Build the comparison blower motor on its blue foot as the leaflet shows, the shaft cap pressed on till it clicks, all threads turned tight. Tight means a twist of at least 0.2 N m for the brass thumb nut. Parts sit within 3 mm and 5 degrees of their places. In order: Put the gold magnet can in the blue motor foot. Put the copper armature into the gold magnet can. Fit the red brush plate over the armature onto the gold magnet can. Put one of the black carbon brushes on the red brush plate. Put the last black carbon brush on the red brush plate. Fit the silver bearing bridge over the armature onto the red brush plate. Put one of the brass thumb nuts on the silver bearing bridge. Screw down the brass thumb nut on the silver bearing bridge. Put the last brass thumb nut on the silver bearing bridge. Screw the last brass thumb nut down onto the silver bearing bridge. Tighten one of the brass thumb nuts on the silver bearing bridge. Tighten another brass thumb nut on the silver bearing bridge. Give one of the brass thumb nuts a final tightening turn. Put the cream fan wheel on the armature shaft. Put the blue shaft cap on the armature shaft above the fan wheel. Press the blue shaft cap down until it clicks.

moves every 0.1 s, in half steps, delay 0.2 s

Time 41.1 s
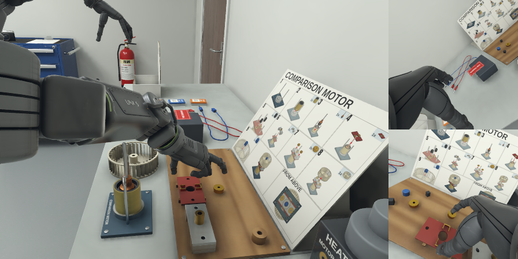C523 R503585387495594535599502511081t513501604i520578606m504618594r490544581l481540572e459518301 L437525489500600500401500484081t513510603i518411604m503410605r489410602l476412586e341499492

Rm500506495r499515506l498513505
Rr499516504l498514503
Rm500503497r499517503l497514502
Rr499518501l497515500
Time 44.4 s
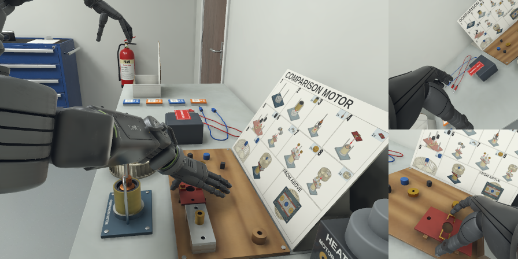C523 R503597387495594535599502511081t516496604i519573606m504629586r485621582l467605569e460525303 L437525489500600500401500484081t513510603i518411604m503410605r489410602l476412586e341499491

Rt493514502i500494500
Rt496513502i500494500
Ri499494500
Rt503505501i499494500
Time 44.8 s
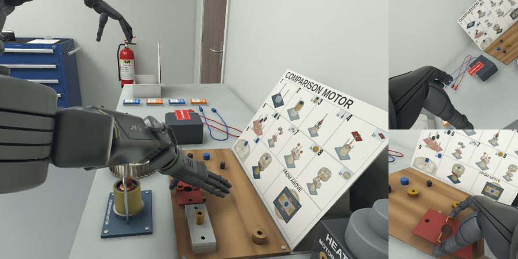C523 R503597387495594535599502511081t515499605i518565606m504629586r485621582l467605569e460525303 L437525489500600500401500484081t513510603i518411604m503410605r489410602l476412586e341499491

Rt503502501
hold
Rt501503500
Rt499504500
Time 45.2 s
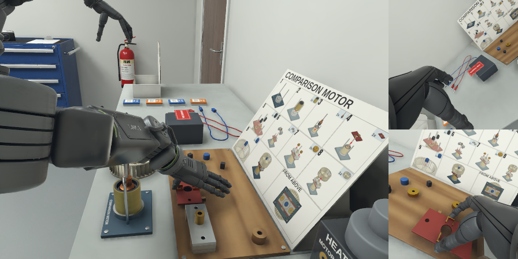C523 R503597387495594535599502511081t517502606i518563606m504629586r485621582l467605569e460525303 L437525489500600500401500484081t513510603i518411604m503410605r489410602l476412586e341499491

hold
hold
R499480497
R499458497
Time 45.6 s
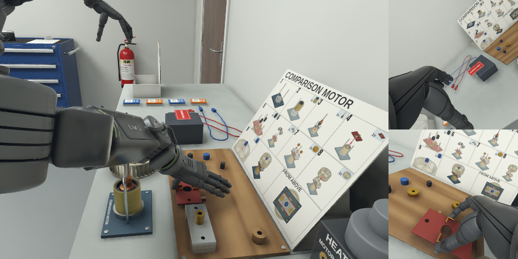C523 R503597387495594535599502511081t516502605i518563606m504629586r485621582l467605569e460525303 L437525489500600500401500484081t513510603i518411604m503410605r489410602l476412586e341499492

R499428497
R497406497e492442487
R487390494e487432481
R475382487e482428473
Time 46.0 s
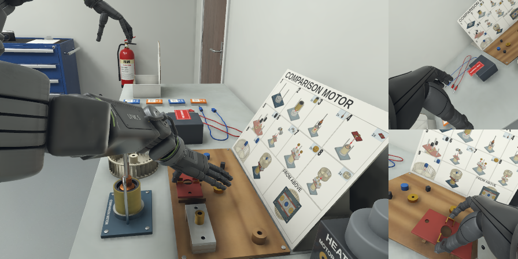C523 R504590387495594535599502511081t516502605i518563606m504629586r485621582l467605569e460522302 L437525489500600500401500484081t513510603i518411604m503410605r489410602l476412586e341499491

R455384477e475430462
R437394469e468436450
R419408459e462446441
R406422452e458454436
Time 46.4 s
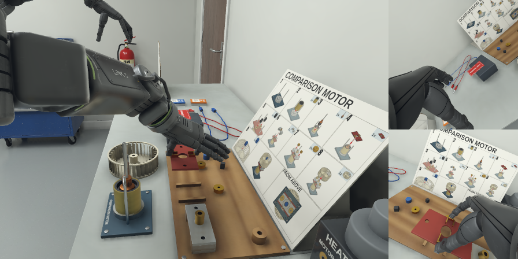C523 R499571385495594535599501510081t516502605i518563606m504629586r485621582l468605569e457511297 L437525489500600500401500484081t513510603i518411604m503410605r489410602l476412586e341499491

R399430448e454462434
R397436447e452466436
R399446450e453474438
R408460453e457482446
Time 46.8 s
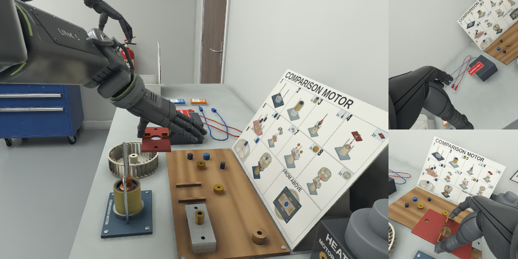C523 R484558377495593535599501510081t516502605i518563606m504629586r485621582l468605569e450502287 L437525489500600500401500484081t513510603i518411604m503410605r489410602l476412586e341499492

R435492466e474496464
R464520482
R485528493
hold
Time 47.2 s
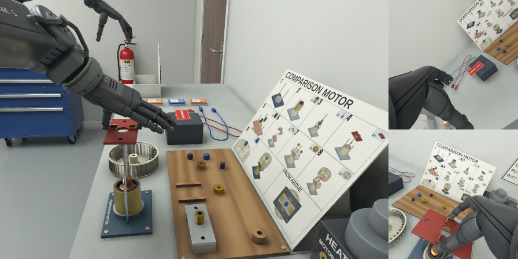C523 R471552371495593535599501510081t516502605i518563606m504629586r485621582l468605569e443499278 L436525489500600500401500484081t513510603i518411604m503410605r489410602l476412586e341499492

hold
hold
hold
hold
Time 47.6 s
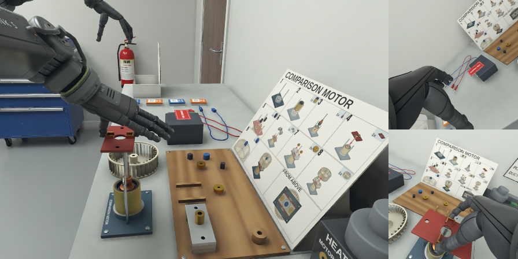C523 R470556370495594535599502511081t516502605i518563606m504629586r485621582l468605569e443500278 L437525489500600500401500484081t513510603i518411604m503410605r489410602l476412586e341499492

R504506499501498498500
R509512499499498497500
R509520499499498496500
R506528500
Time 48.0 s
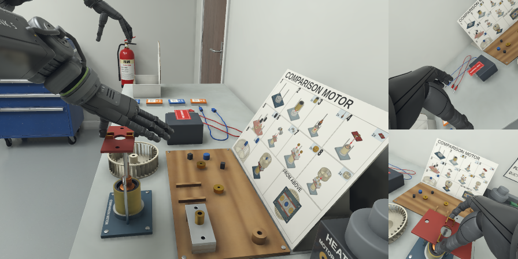C523 R470556370495594535599501511081t516502605i518563606m504629586r485621582l468605569e443501278 L437525489500600500401500484081t513510603i518411604m503410605r489410602l476412586e341499492

R503542499
R501554498
R499558497
R499550497e512522508
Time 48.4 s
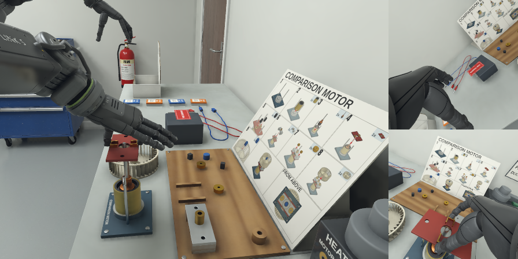C523 R472561371496594535599500512081t516502605i518563606m504629586r485621582l468605569e445503278 L437525489500600500401500484081t513510603i518411604m503410605r489410602l476412586e341499492

R496538499
R496528499
hold
R499508497
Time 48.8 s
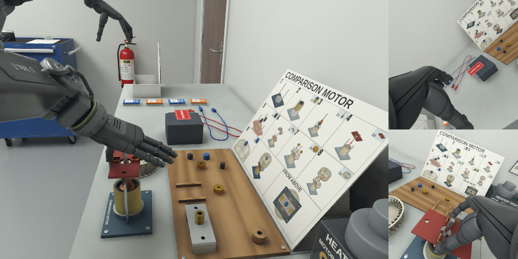C523 R472570371496594535599500512081t516502605i518563606m504629586r485621582l468605569e447508279 L437525489500600500401500484081t513510603i518411604m503410605r489410602l476412586e341499492

hold
hold
hold
R499512497499498497500
R499526497
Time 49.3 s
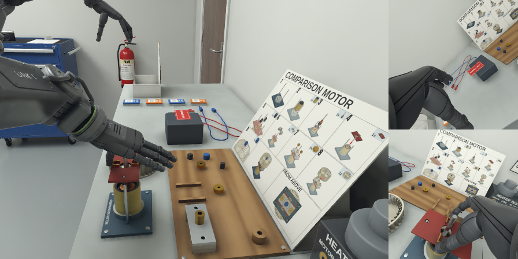C523 R472571371496594535599500512081t516502605i518563606m504629586r485621582l468605569e448509280 L437525489500600500401500484081t513510603i518411604m503410605r489410602l476412586e341499492

R498534499
R496534499
R497528497
R499524497
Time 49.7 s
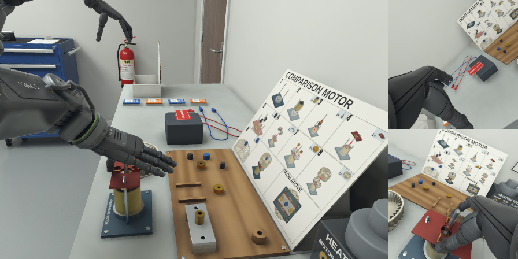C523 R472575371497594534599499513081t516502605i518563606m504629586r485621582l468605569e449511280 L437525489500600500401500484081t513510603i518411604m503410605r489410602l476412586e341499492

R499526497
R499528497
R499522497
hold
